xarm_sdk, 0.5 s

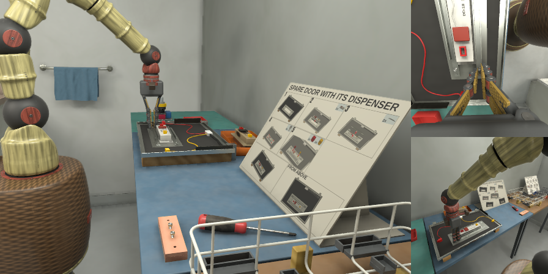R 427 244 27, 1 0 -100, -100 -8 -1, 7. Camera 431 -1037 301, 17 95 -25, 99 -17 2
arm.set_servo_cartesian([427.2, 244.2, 27.4, -179.5, 0.0, -85.6])
arm.set_gripper_position(46)

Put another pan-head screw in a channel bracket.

arm.set_servo_cartesian([427.2, 242.7, 27.8, -179.6, 0.0, -85.6])
arm.set_gripper_position(118)
